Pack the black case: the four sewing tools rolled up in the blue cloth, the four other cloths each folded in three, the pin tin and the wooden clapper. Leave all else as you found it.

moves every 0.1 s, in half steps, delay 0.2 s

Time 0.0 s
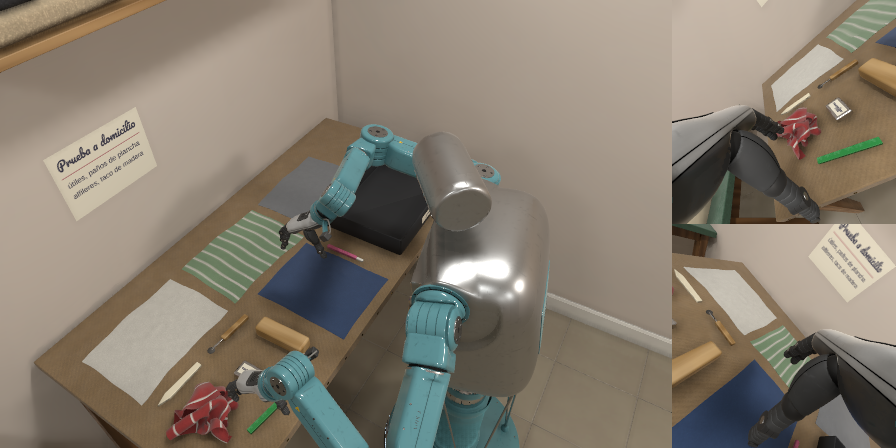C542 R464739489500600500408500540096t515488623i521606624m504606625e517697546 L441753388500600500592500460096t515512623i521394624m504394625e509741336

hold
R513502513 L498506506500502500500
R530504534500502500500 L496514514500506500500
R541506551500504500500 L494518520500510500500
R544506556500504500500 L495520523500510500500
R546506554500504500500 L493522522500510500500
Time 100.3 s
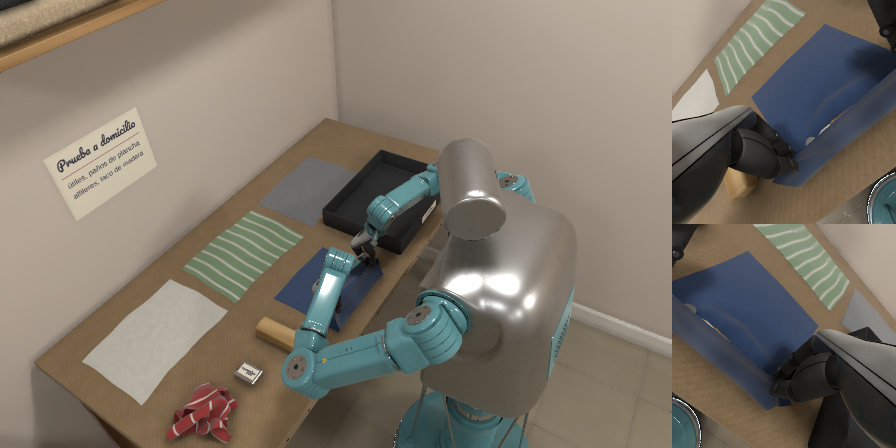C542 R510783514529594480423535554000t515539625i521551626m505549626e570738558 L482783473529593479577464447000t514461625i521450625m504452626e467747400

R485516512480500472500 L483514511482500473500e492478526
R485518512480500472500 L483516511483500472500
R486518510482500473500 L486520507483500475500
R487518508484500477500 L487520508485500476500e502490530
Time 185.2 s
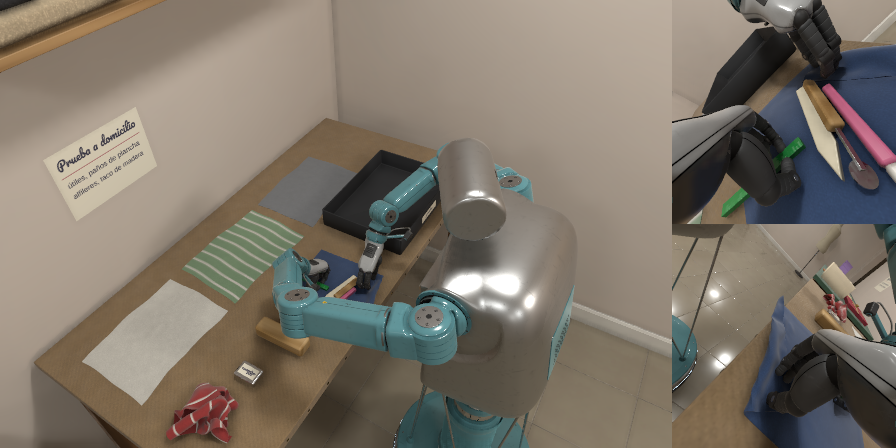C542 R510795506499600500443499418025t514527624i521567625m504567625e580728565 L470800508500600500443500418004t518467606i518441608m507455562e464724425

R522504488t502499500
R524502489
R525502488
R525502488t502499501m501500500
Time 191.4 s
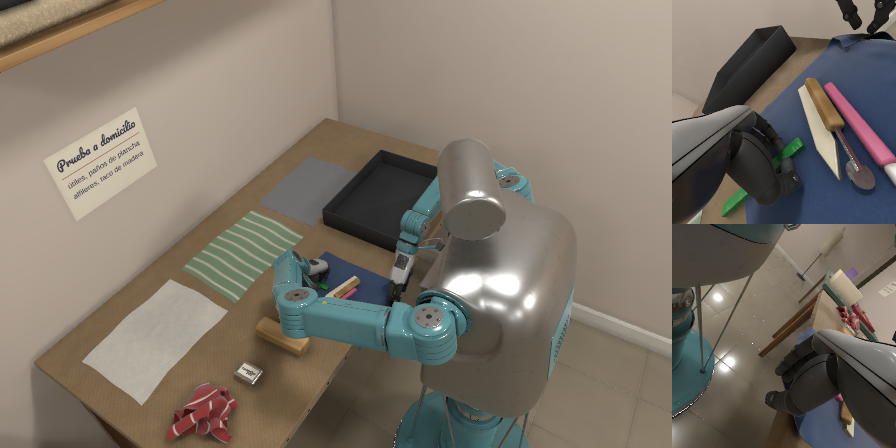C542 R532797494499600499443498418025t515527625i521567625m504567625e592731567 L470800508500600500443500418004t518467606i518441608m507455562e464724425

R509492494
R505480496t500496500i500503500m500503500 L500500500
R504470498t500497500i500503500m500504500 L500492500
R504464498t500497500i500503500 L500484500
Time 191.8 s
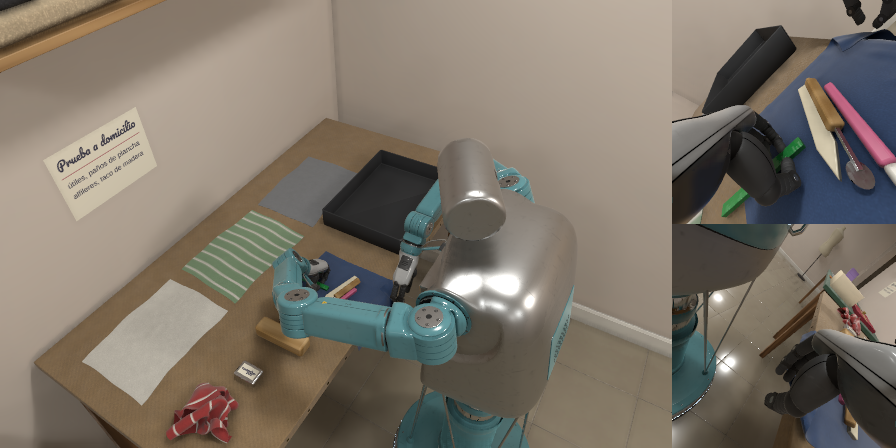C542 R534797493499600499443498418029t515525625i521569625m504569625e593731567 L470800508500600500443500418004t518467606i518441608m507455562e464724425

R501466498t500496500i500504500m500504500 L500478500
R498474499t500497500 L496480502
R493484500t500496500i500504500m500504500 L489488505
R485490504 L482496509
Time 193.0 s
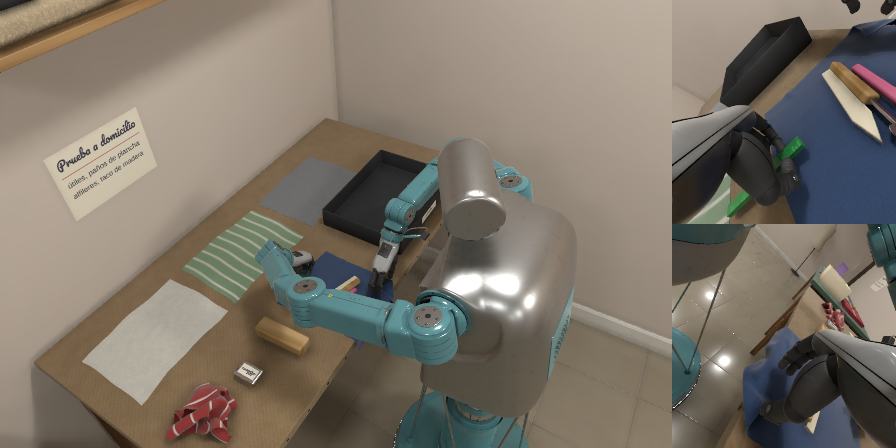C542 R518786498499600499439499421053t515513625i521581625m504581625e584725567 L458796513501600500443500418003t518467606i518441608m507455562e469726434

R423496521501508503500t501497500i500503500m500503500 L499514502
R426496521501508503500t500497500i500503500m500503500 L498516499
R432496520502506501500t500497500i500503500m500503500 L500516500
R436498517500506500500t500497500i500503500m500503500 L500512500
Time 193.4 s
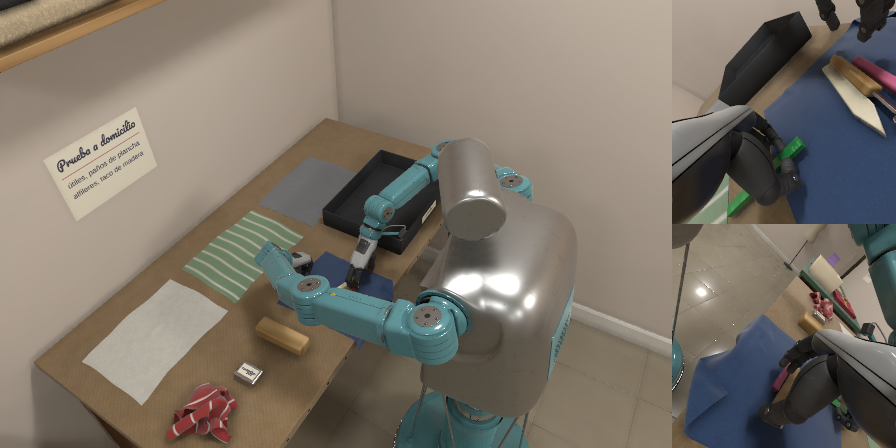C542 R502786502499600499435499424060t515510625i521584625m504585625e574725564 L457798514500600500443500418003t518467606i518441608m507455562e471728436

R441498516500506500500t500496500i500503500m500503500e465496484
R451498513500506500500t500496500i500503500m500503500e471494486 L500502500
R462498511502506501500t500496500i500503500m500503500
R472500510501506503500t500498500
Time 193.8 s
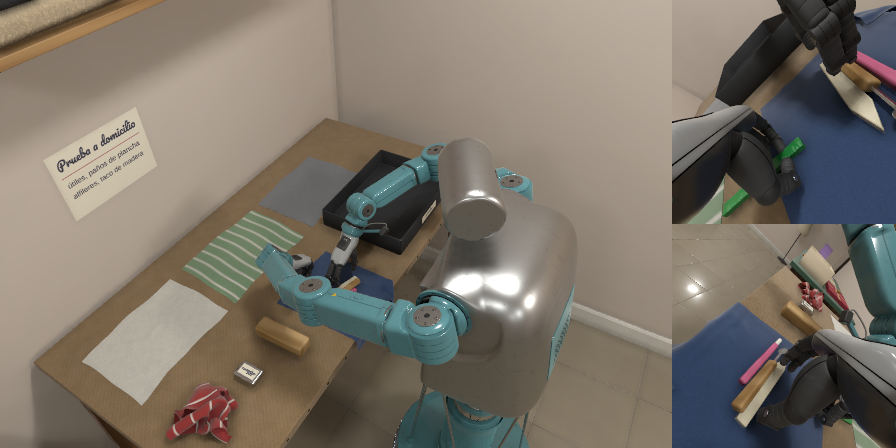C542 R489785506500600499432499427068t515506625i521588625m504588625e566725560 L457800514500600500443500418003t518467606i518441608m507455562e472729437

R480506508
R486512507500502500500
R489516505500504500500
R491520503
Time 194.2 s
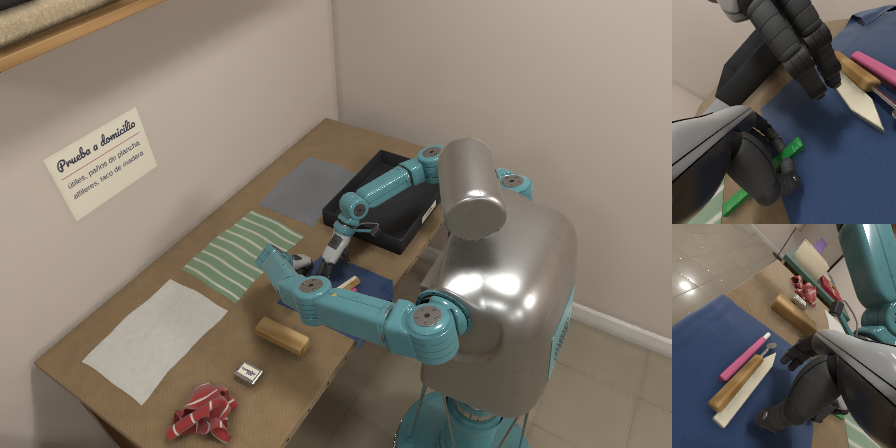C542 R483786508499600499429498429072t515503625i521590625m504591625e563725558 L457800514500600500443500418003t518467606i518441608m507455562e472729437

R492524504
R493524503500502500500
R493520503
R496514502
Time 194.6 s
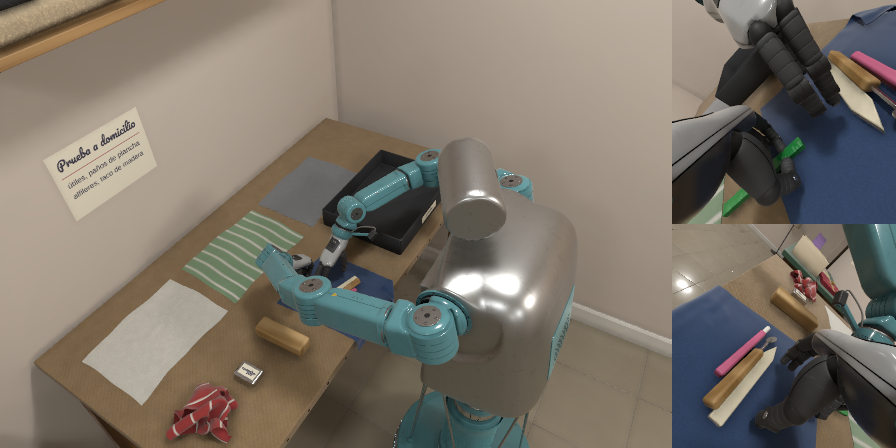C542 R481790508499600499428498430072t515503625i521590625m504591625e561728556 L457800514500600500443500418003t518467606i518441608m507455562e472729437

R497506501
hold
hold
hold
hold
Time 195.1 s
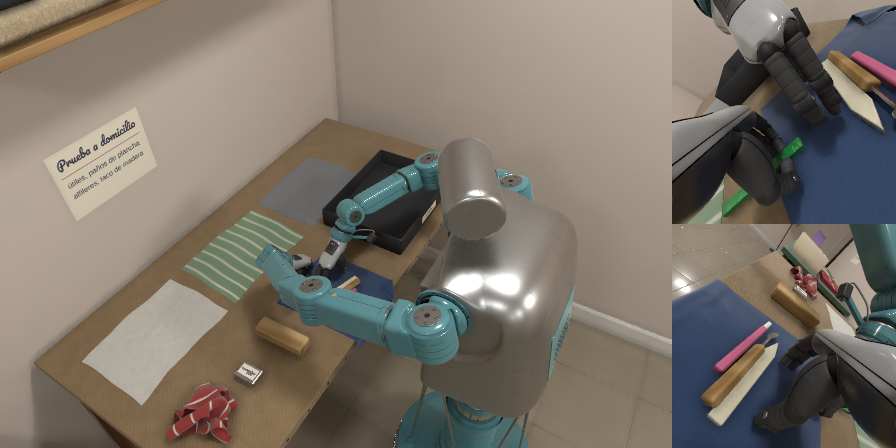C542 R480792509499600499428498431072t515503625i521590625m504591625e561729556 L457800514500600500443500418003t518467606i518441608m507455562e472729437

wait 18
R500504500
R500508500
R500512500
R500512500
R500510500
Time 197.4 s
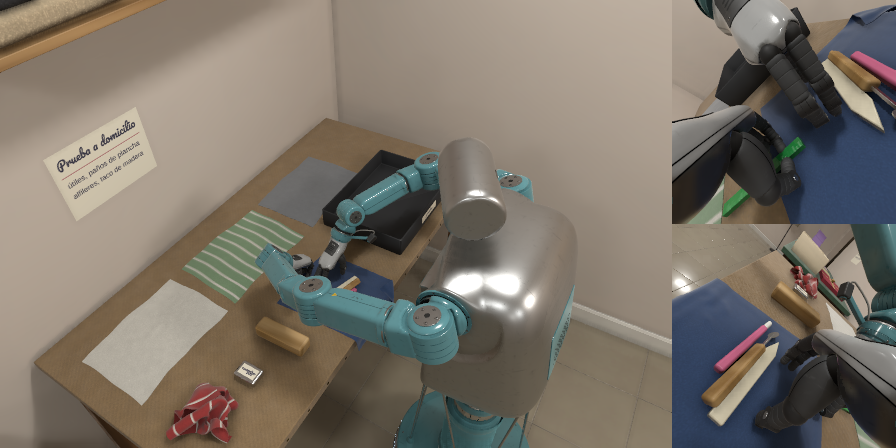C542 R480793509499600499428498431072t515503625i521590625m504591625e561730555 L457800514500600500443500418003t518467606i518441608m507455562e472729437

R500508500
R503504499
R504502498
R508500496500496500500
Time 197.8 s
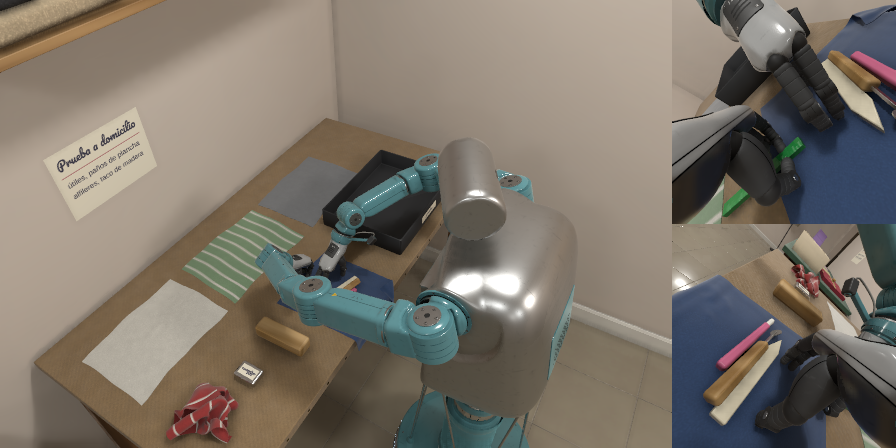C542 R480795509499600499428498431072t515503625i521590625m504591625e561731555 L457800514500600500443500418003t518467606i518441608m507455562e472729437

R510500492500494500500
R513500492500494500500
R513500492500492500500
R514500490500492500500
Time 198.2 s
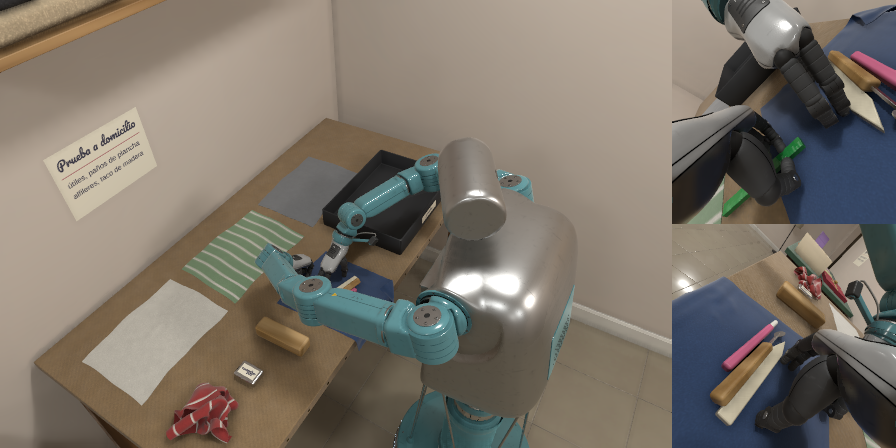C542 R482795508499600499429498429072t515503625i521590625m504591625e561731555 L457800514500600500443500418003t518467606i518441608m507455562e472729437

R515500488500492500500
R516500491500494500500
R513500492500496500500e502494504
R512500493500496500500e502492504
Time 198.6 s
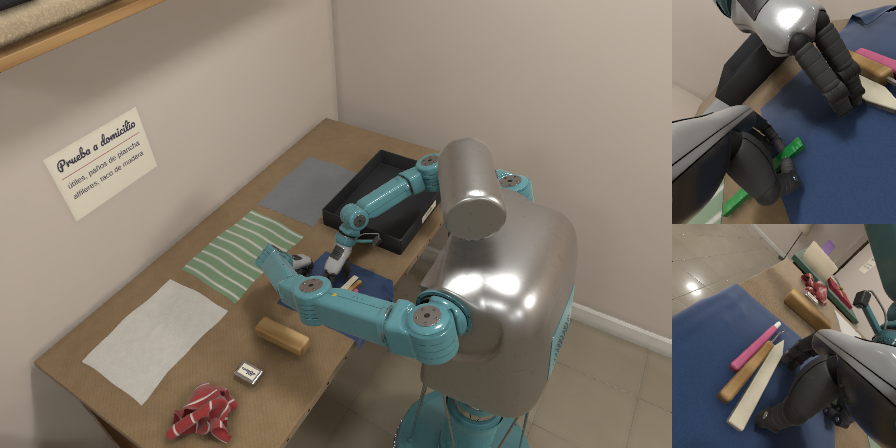C542 R485795505499600499433498426072t515503625i521590625m504591625e562731556 L457800514500600500443500418003t518467606i518441608m507455562e472729437

R512500493500496500500
R513500492
R511500491500498500500
R511500491500496500500
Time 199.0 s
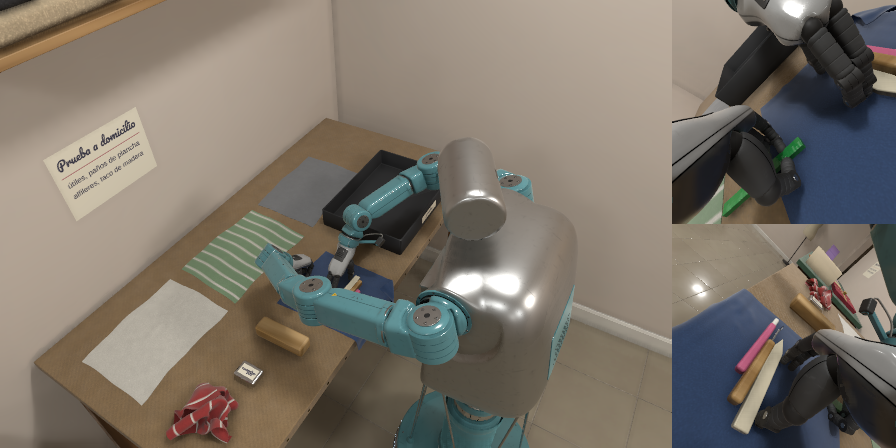C542 R488795504499600499436498424072t515503625i521590625m504591625e563730557 L457800514500600500443500418003t518467606i518441608m507455562e473729437

R513502492
R512502493
R509500494
R509500494500498500500
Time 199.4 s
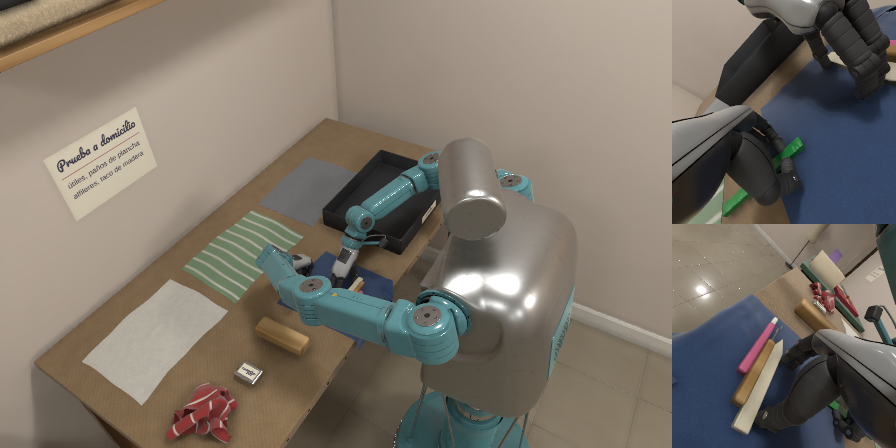C542 R490795502498600499437498422072t515503625i521590625m504591625e564731557 L457800514500600500443500418003t518467606i518441608m507455562e473729437

R509500494
R508500496
R505500496
R504500498500498500500
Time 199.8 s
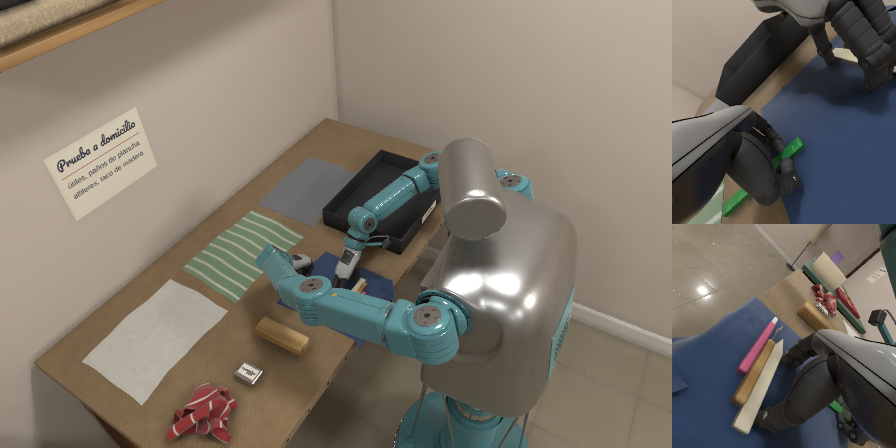C542 R492795501498600499438498422072t515503625i521590625m504591625e565731558 L457800514500600500443500418003t518467606i518441608m507455562e473729437

hold
hold
hold
R497490501
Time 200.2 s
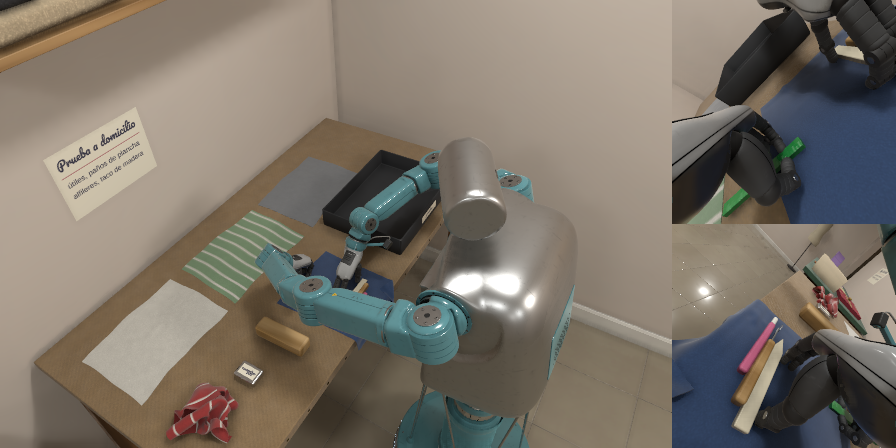C542 R493795500498600499438498421072t515503625i521590625m504591625e565731558 L457800514500600500443500418003t518467606i518441608m507455562e473729437

R497478501
R496470502
R498468503
R499468502
R500474500501500498500
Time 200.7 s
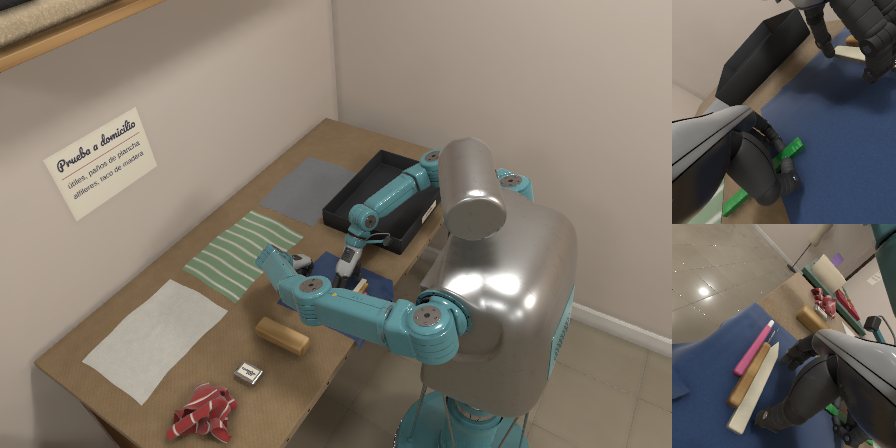C542 R493792500499600499438498421072t515503625i521590625m504591625e565729558 L457800514500600500443500418003t518467606i518441608m507455562e473729437

R497480493502500497500
R497486483505500496500
R497488469509498494500
R497490457514496490500e452476475
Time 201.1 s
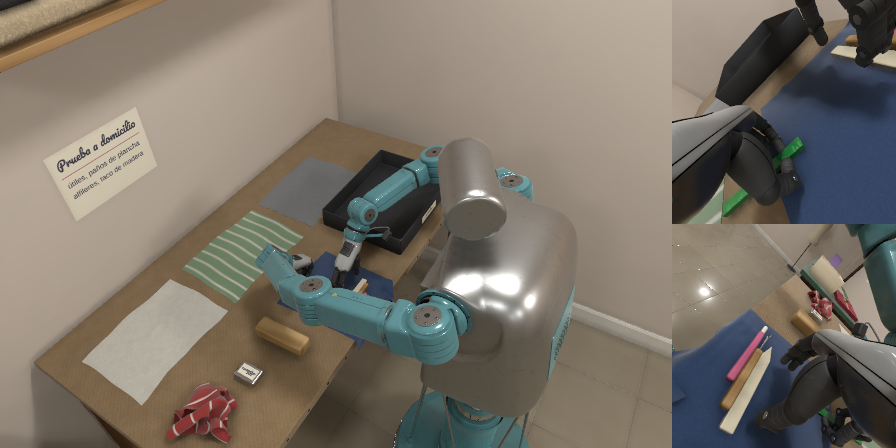C542 R492786500499600500438499421072t515503625i521590625m504591625e565726559 L457800514500600500443500418003t518467606i518441608m507455562e473729437

R494490448516496487500e439472465
R493492442519496486500e434474454
R493492438519496486500e434476447
R493494438518496488500
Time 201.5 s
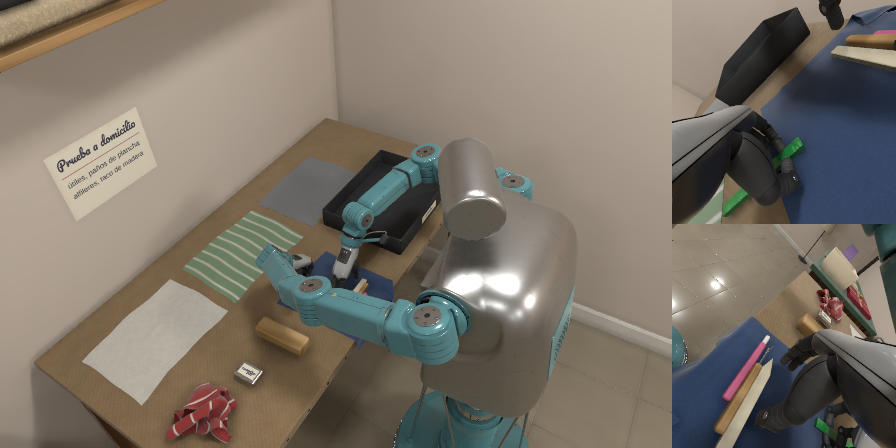C542 R492784492506599509440511420072t515503625i521590625m504591625e555722554 L457800514500600500443500418003t518467606i518441608m507455562e472729437

R494496443518496488500
R495496449515498488500
R495496461510498492500
R496498473507498497500
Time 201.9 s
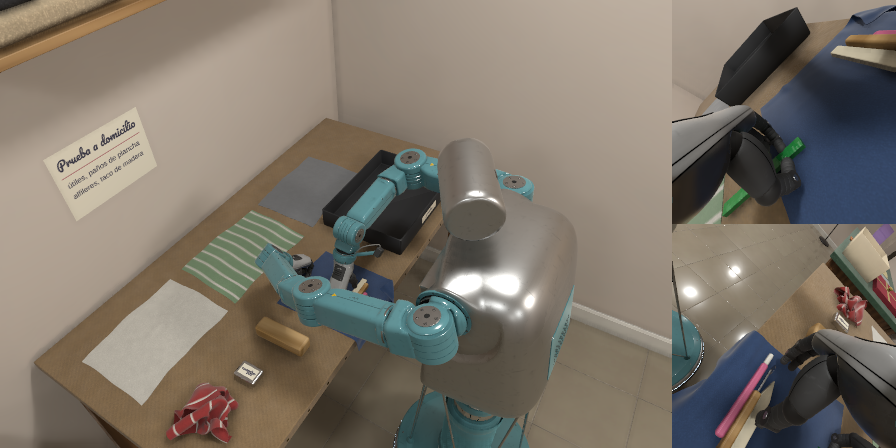C542 R491782480515596522445527421072t515503625i521590625m504591625e542717542 L457800514500600500443500418003t518467606i518441608m507455562e472729437

R496504485
R497512493501500498500
R498522496
R497528498500500500500
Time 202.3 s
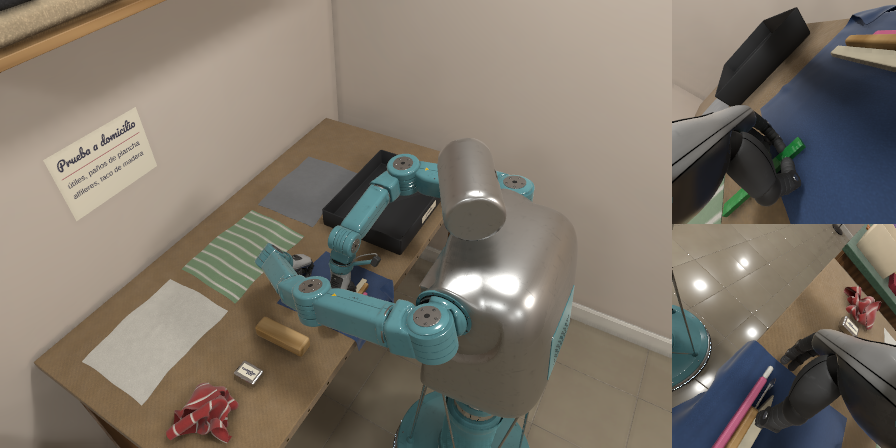C542 R490782474519594528447534422072t515503625i521590625m504591625e537716535 L457800514500600500443500418003t518467606i518441608m507455562e472729437

R499532497
R499532497
R498526499
R498516499
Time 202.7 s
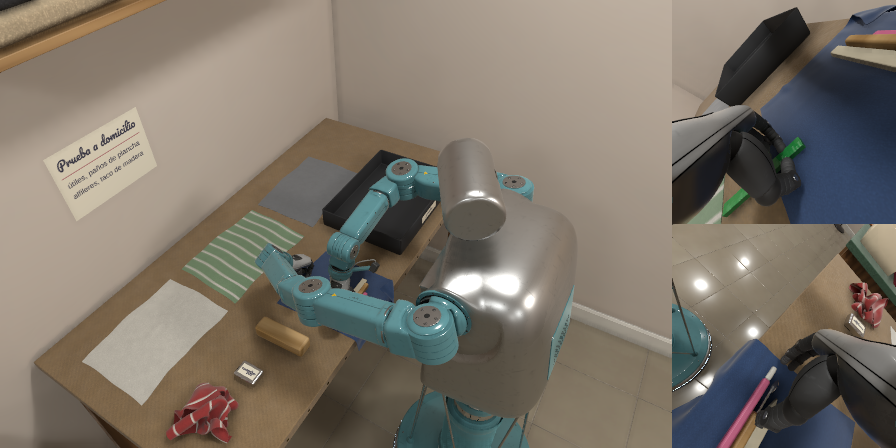C542 R489787473519594528447534423072t515503625i521590625m504591625e536719533 L457800514500600500443500418003t518467606i518441608m507455562e472729437

R500508500
R502504504
R504500508
R506500509
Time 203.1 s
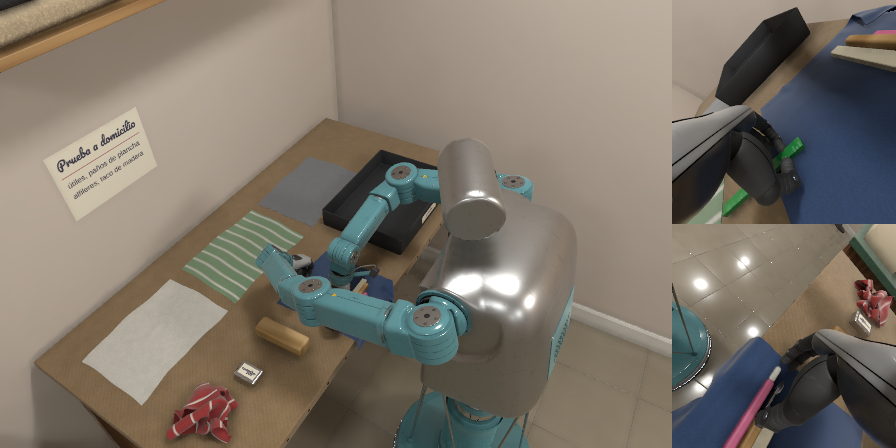C542 R489791473519594528447534423072t515503625i521590625m504591625e536722533 L457800514500600500443500418003t518467606i518441608m507455562e472729437

R507500512
R508500513e507492512
R510500514
R512500515
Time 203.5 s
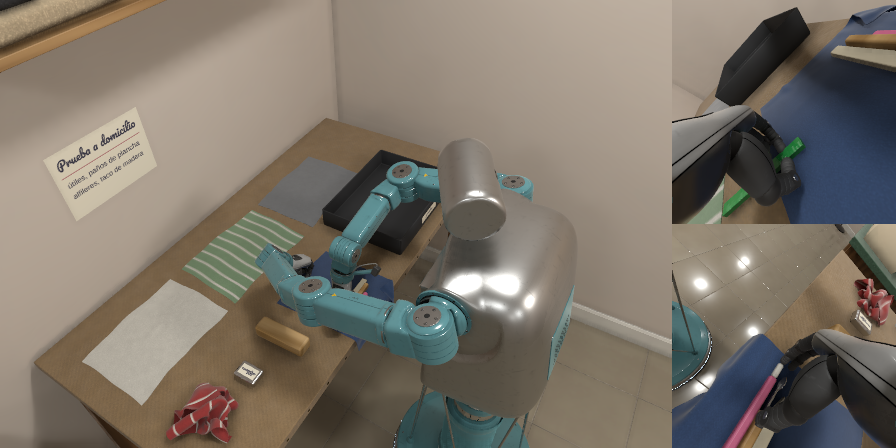C542 R490791475519594528447534422072t515503625i521590625m504591625e537722535 L457800514500600500443500418003t518467606i518441608m507455562e472729437

R511500517
R509500516
R507500514
R508500513
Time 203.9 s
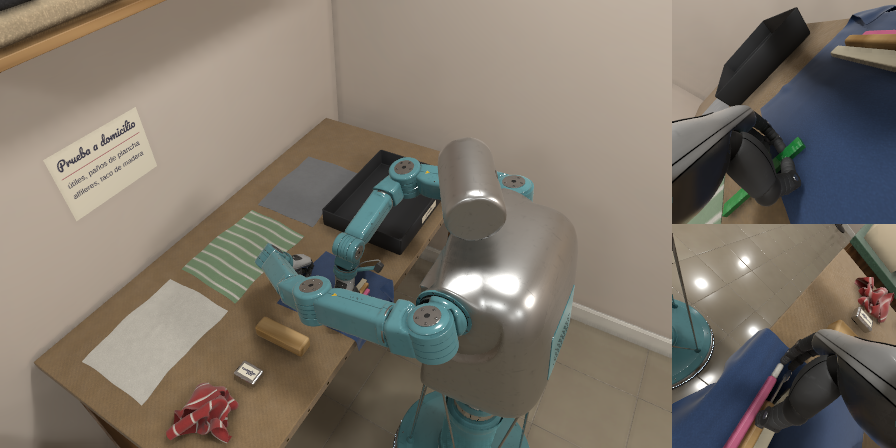C542 R493791478519594528447534422073t515503625i521590625m504591625e539721538 L457800514500600500443500418003t518467606i518441608m507455562e472729437

R508500510
R504500508
hold
hold
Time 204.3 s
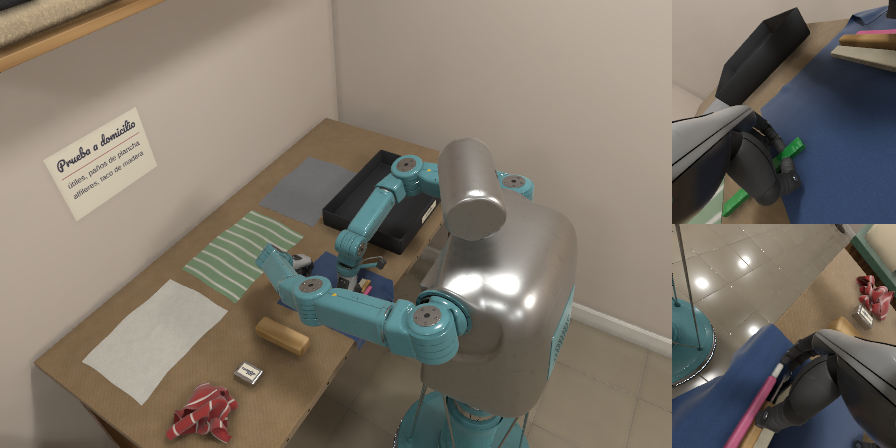C542 R494791480519594528447534422073t515503625i521590625m504591625e541721540 L457800514500600500443500418003t518467606i518441608m507455562e472729437

R500500500
hold
R500498500t500502500i500498500m500498500
R498490499m500499500
R498480499t500505500i500496500m500498500
R498474496t500503500m500497500
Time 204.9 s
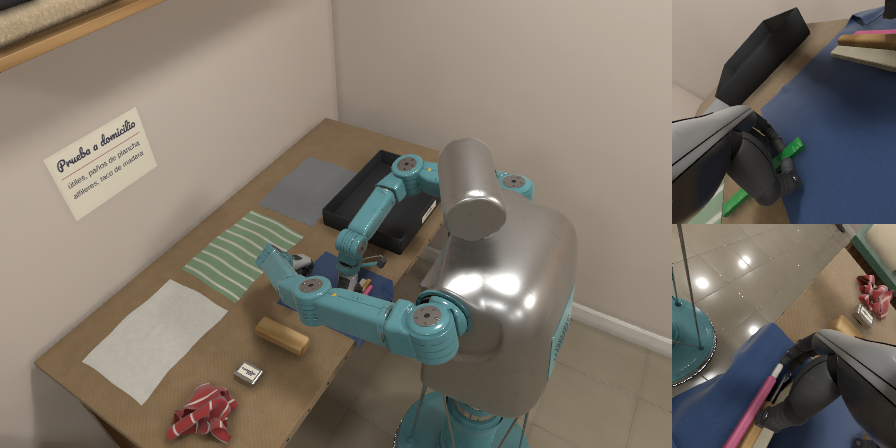C542 R495791481519594528447534422071t515504625i521590625m504590625e542721541 L457800514500600500443500418003t518467606i518441608m507455562e472729437

R498472496m500498500
R498476496i500498500m500498500
R498482499t500501500
R502490501t500505500i500496500m500498500
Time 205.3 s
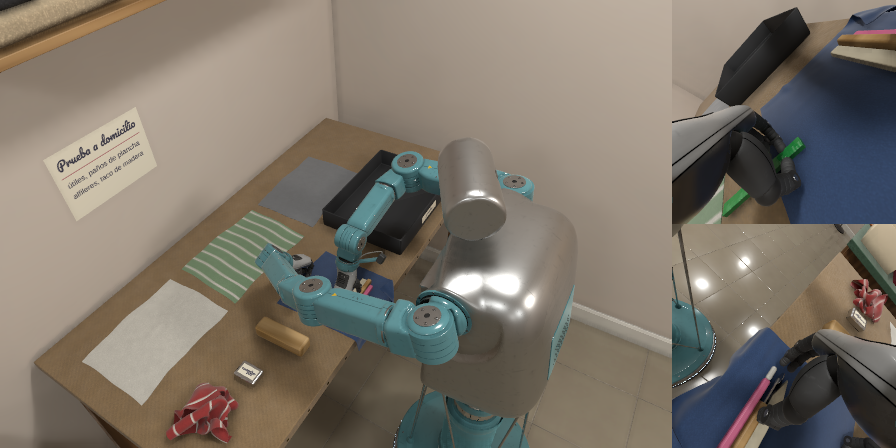C542 R494786480519594528447534422065t515507625i521586625m504588625e541718541 L457800514500600500443500418003t518467606i518441608m507455562e472729437

R507498504497500501500t500504500i500496500m500495500
R512502511496500502500t500504500i500495500m500495500
R517502514495500504500t500504500i500495500m500495500
R522502517492500504500i500495500m500495500e527498532
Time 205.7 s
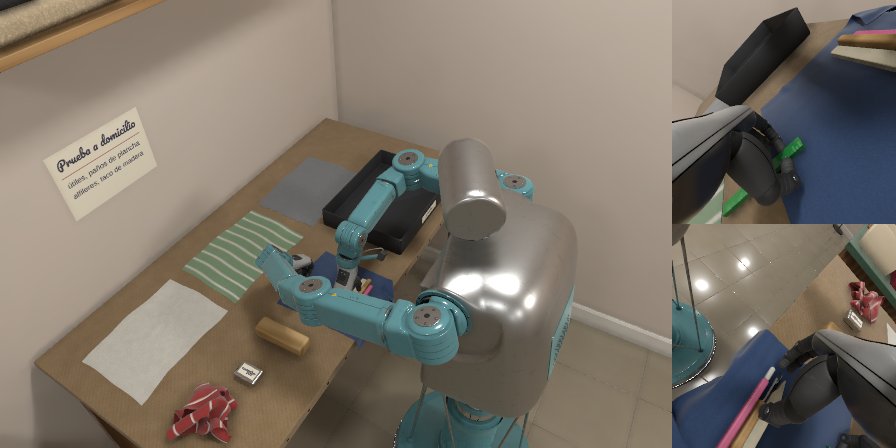C542 R495784481519594527447533422057t515511625i521582625m504584625e542717542 L457800514500600500443500418003t518467606i518441608m507455562e472729437

R527502520491500506500t500504500i500495500m500495500
R529502524491500506500t500504500i500495500m500495500
R534504525491500506500t500504500i500495500m500495500
R536504526488500507500t500504500i500496500m500495500
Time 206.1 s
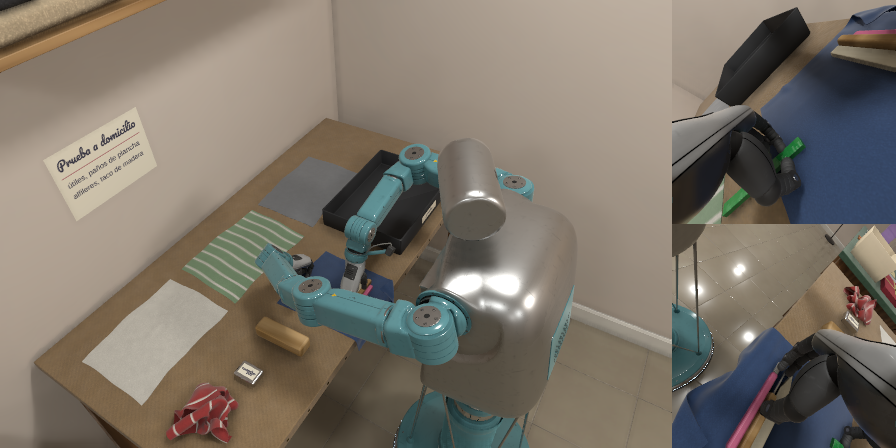C542 R500784484514596522445526421047t515515625i521576625m504578625e547717548 L457800514500600500443500418003t518467606i518441608m507455562e472729437

R536506529488500507500t500504500i500495500m500495500
R538506530488500507500t500505500i500496500m500495500
R539506528488500507500t500505500i500495500m500495500
R537506527488500507500t500505500i500496500m500495500
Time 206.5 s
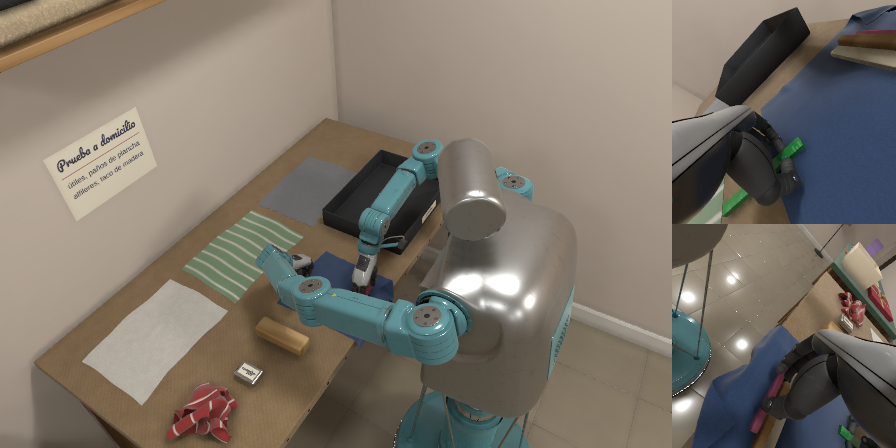C542 R507785490509599514444517419036t515520625i521570625m504571625e558719557 L457800514500600500443500418003t518467606i518441608m507455562e472729437

R536506526488500507500t500505500i500495500m500495500
R532506524491500506500t500506500i500496500m500495500
R529508522491500506500t500506500i500495500m500495500
R526508519492500504500t500506500i500496500m500496500
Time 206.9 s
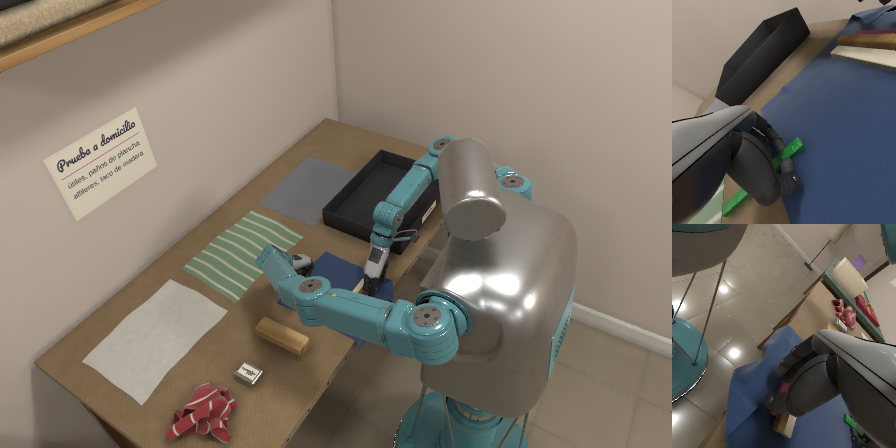C542 R515787495504600506443507418024t515526625i521564625m504565625e572722564 L457800514500600500443500418003t518467606i518441608m507455562e472729437

R522508517493500503500t500505500i500495500m500495500
R517508511496500502500t500506500i500496500m500496500
R510508507496500502500t500503499i500498499m500499499
R507510504t500507498i500495498m500498499
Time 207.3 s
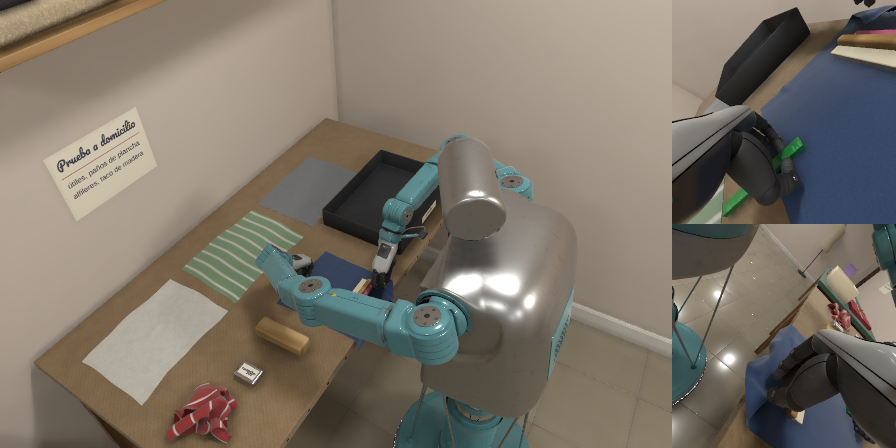C542 R520788499500600501443501418011t516533625i521559626m504559625e582723567 L457800514500600500443500418003t518467606i518441608m507455562e472729437

R503514502t499502500i500499500m500499500e500498500
Ri500501501e496496499
hold
hold
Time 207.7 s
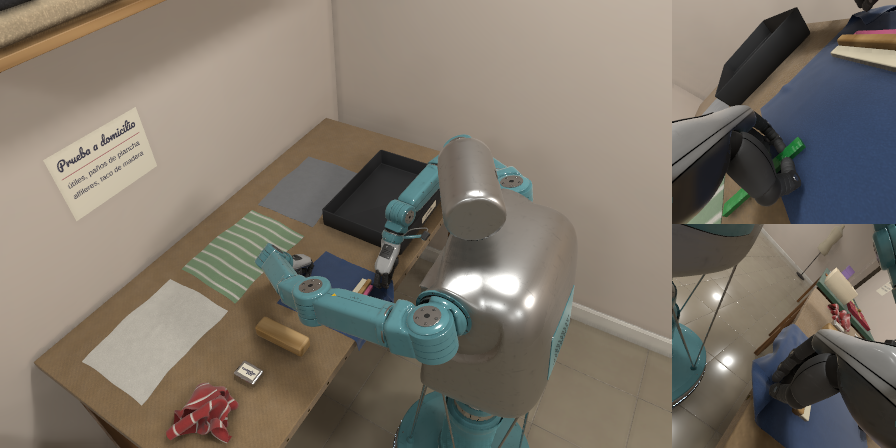C542 R521790499500600500443499418004t515538624i521555625m504557625e585724567 L457800514500600500443500418003t518467606i518441608m507455562e472729437

hold
R500510500
R500518500
R503522499
R502520501
R502516501
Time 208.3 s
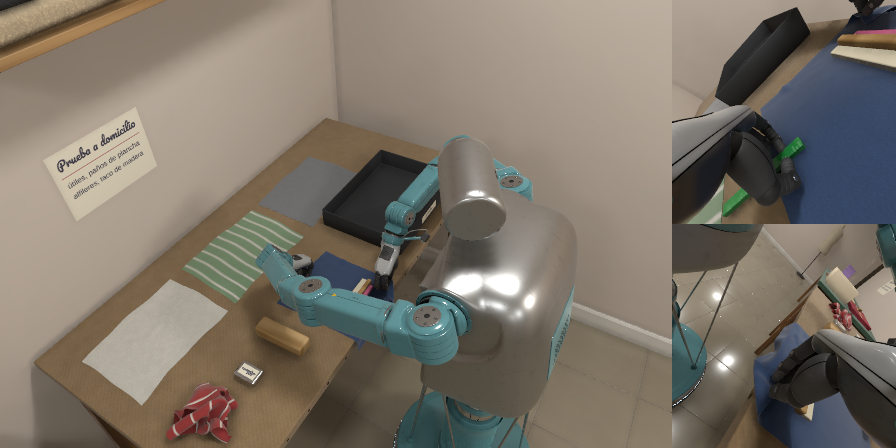C542 R521792499500600500443499418005t515537625i521557625m504557625e584725567 L457800514500600500443500418003t518467606i518441608m507455562e472729437

R502510501
R504506498
R508504498
R511504498
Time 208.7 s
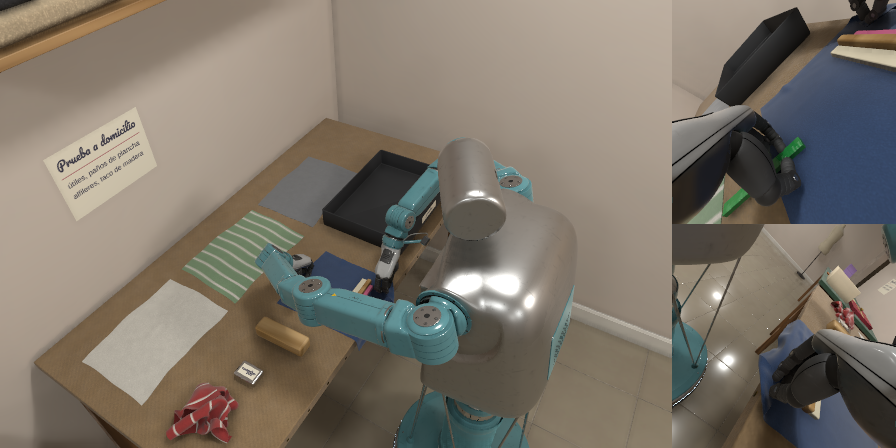C542 R522795499499600500443499418005t515537625i521557625m504557625e585726567 L457800514500600500443500418003t518467606i518441608m507455562e472729437

R516504498t502499500
R519504496
R519504496i501500500
R519504496
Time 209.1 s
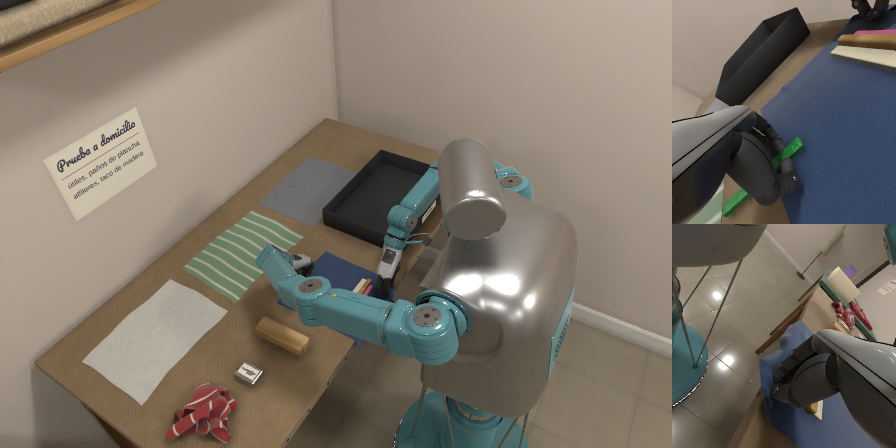C542 R523795499499600500443499418004t514538624i521557625m504557625e586726567 L457800514500600500443500418003t518467606i518441608m507455562e472729437

R521504497
R521504497
R519504496i499500500
R517508497t499500500m500501501
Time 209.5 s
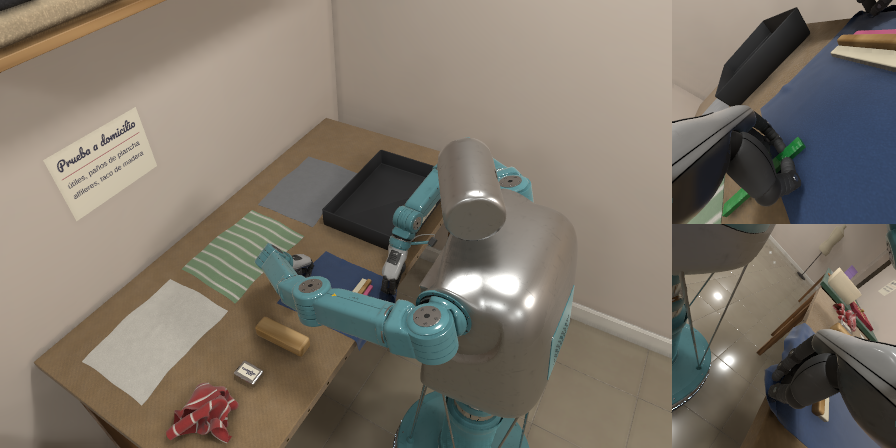C542 R527796498499600500443499418005t516537624i522557625m504556625e589727567 L457800514500600500443500418003t518467606i518441608m507455562e472729437

R513510499
R512514501
R512518501
R513522499
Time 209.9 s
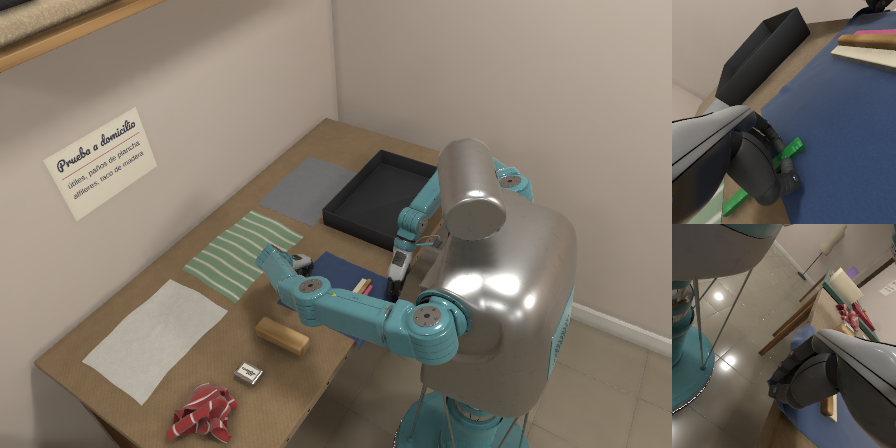C542 R531797497499600500443499418005t515537624i521557625m504557626e591728567 L457800514500600500443500418003t518467606i518441608m507455562e472729437

R512522501
R513516499
R511512498
R513506494
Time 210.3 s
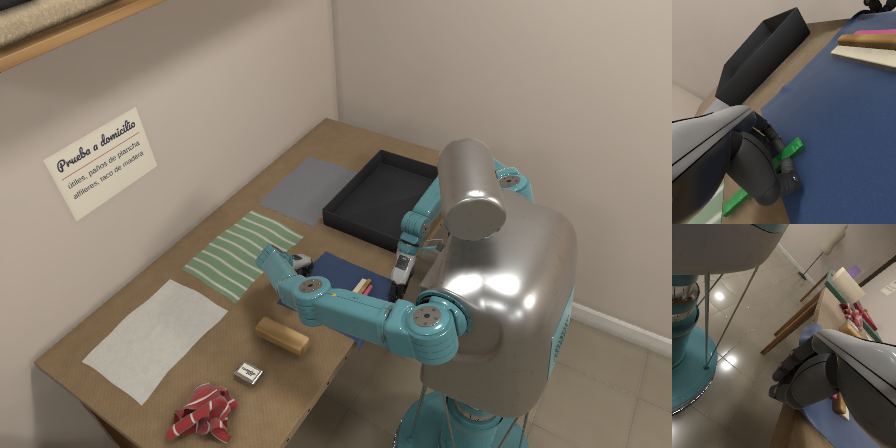C542 R533801497500600499443499418005t515537624i521557625m504557626e593730567 L457800514500600500443500418003t518467606i518441608m507455562e472729437

R516502494
R517500492
R518500491
R516500491
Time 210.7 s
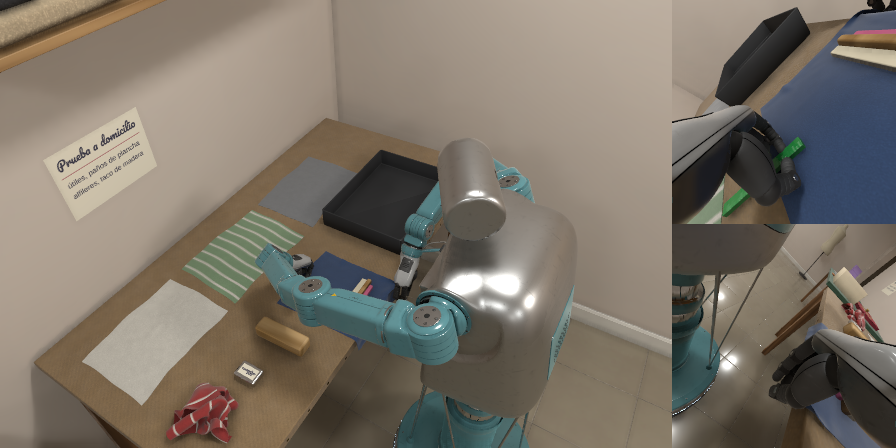C542 R536803496499600500443499418005t515537624i521557625m504557626e595731567 L457800514500600500443500418003t518467606i518441608m507455562e472729437

R512500493
R507500497
hold
hold
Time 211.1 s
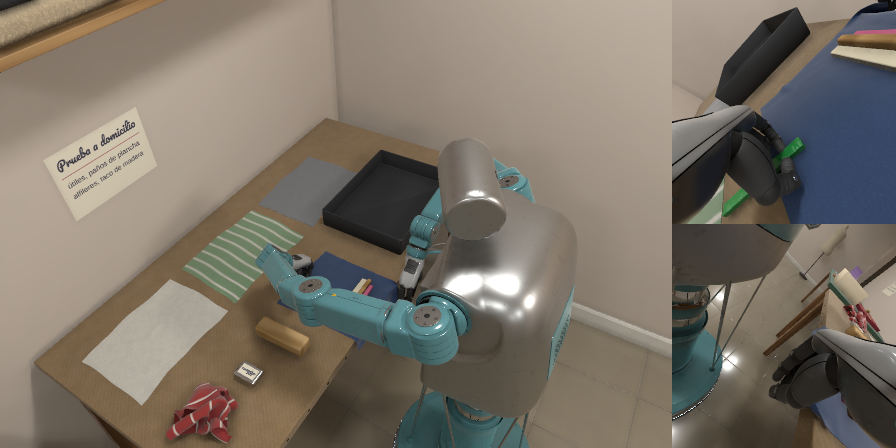C542 R539803495499600500443499418005t515537624i521557625m504557626e597732567 L457800514500600500443500418003t518467606i518441608m507455562e472729437

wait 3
R504500505t500498500i500502500m500501500 L500492500
R509500508500502500500t500497500i500503500m500502500 L500482500
R513498513t500497500i500504500m500503500 L500472500
R516498515500502500500i500502500 L500468500e487472491
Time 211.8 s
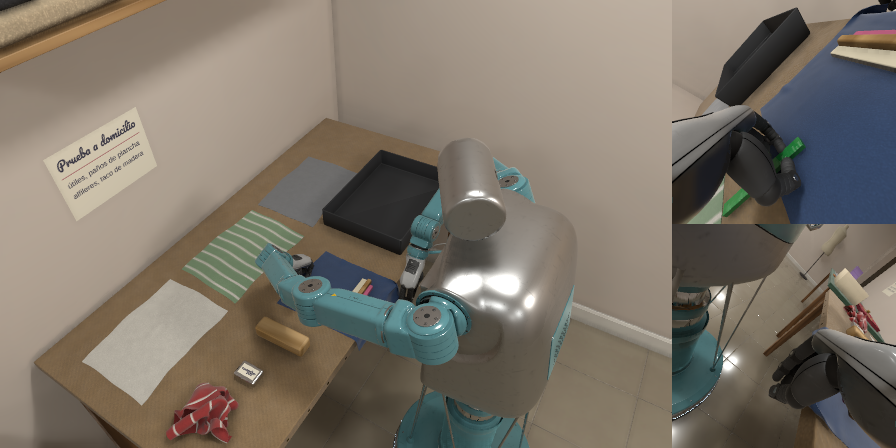C542 R540803495500600500443499418006t515536624i521557625m504558626e598732567 L457800514500600500443500418003t518467606i518441608m507455562e472729437

R519500518t500497500i500503500m500503500 L498466499
R521500519500504500500 L500468500
R520498520t500496500i500504500m500504500 L500474500
R520498520500504500500t500498500i500502500m500502500 L500478500
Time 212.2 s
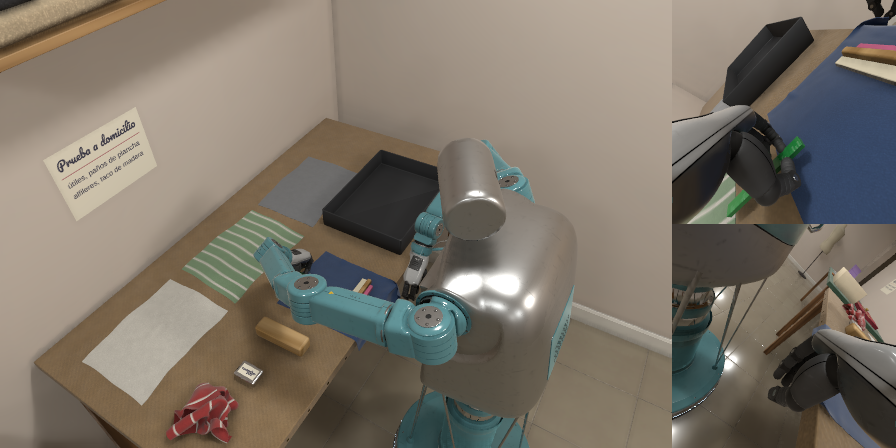C542 R543803498499600500442499419013t515533624i521561625m504561626e603730567 L457793514500600500443500418003t518467606i518441608m507455562e469724435

R522498522t500496500i500504500m500504500 L502486501500498500500
R523500523501504498500t501498500i500502500m500502500 L504492501500496500500
R522500522t501496500i500504500m500504500 L507494497499490502500
R520498520500502500500t500498500i500502500m500502500 L511492495499486502500
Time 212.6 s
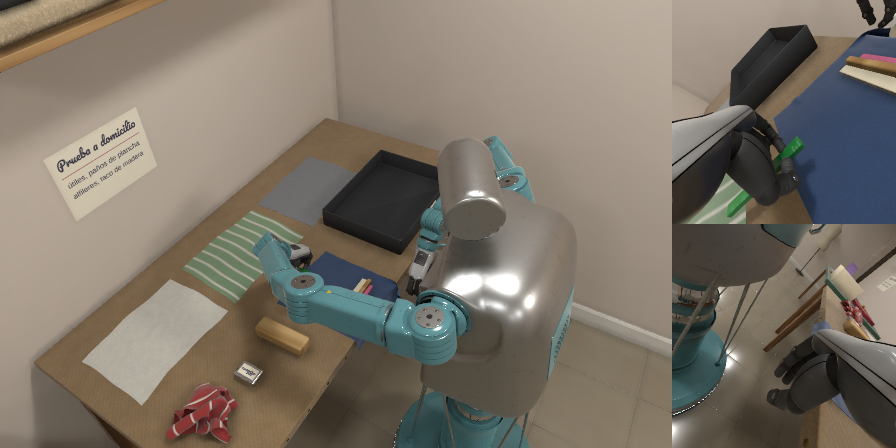C542 R548802503499600500440499420020t515530624i521564625m504564626e610727568 L457789514500600500443500418003t518467606i518441608m507455562e468721433

R518498519500504500500t500496500i500504500m500504500 L515492496500482500500
R519498518t500498500i500502500m500502500 L519494493500480500500
R518500517500502500500t500495500i500504500m500504500 L523494494499476502500
R514500514500502500500t500498500i500502500m500502500 L526494493497474501500
